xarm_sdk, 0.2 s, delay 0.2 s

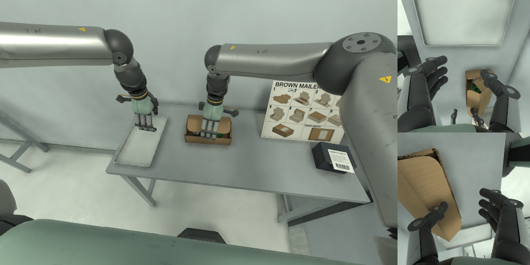R 556 10 150, -13 5 -99, -98 12 14, 60, tips 0 -40 145, 23 38 147, 0 38 146, -23 38 146. L 545 255 198, 14 0 -99, 99 -7 14, 64, tips 0 42 145, 23 -40 147, 0 -40 146, -23 -40 146. Base. Camera 131 11 663, 62 7 -78, 12 -99 0
right.set_servo_cartesian([556.0, 10.0, 150.5, 172.0, 1.8, -97.1])
right.set_gripper_position(405)
right.move_thumb(0.0, -40.3, 145.0)
right.move_index(23.0, 38.3, 147.0)
right.move_middle(0.0, 37.6, 146.4)
right.move_ring(-23.0, 38.0, 146.5)
left.set_servo_cartesian([545.1, 255.4, 198.4, 172.0, -0.4, 86.0])
left.set_gripper_position(431)
left.move_thumb(0.0, 41.6, 144.9)
left.move_index(23.0, -39.5, 146.5)
left.move_middle(0.0, -40.1, 146.4)
left.move_ring(-23.0, -39.7, 146.3)
base.move(0.0, 0.0, 0.0)

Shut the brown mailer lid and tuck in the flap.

right.set_servo_cartesian([558.4, 10.3, 159.6, 171.9, 1.7, -97.0])
right.move_thumb(0.0, -39.5, 145.0)
right.move_index(23.0, 38.5, 146.3)
right.move_middle(0.0, 38.4, 146.5)
right.move_ring(-23.0, 38.3, 146.5)
left.set_servo_cartesian([545.4, 255.5, 198.1, 172.0, -0.4, 86.0])
left.set_gripper_position(430)
left.move_thumb(0.0, 42.1, 145.1)
left.move_index(23.0, -39.9, 146.6)
left.move_middle(0.0, -39.8, 146.5)
left.move_ring(-23.0, -39.8, 146.3)
base.move(-0.1, 0.0, 0.0)
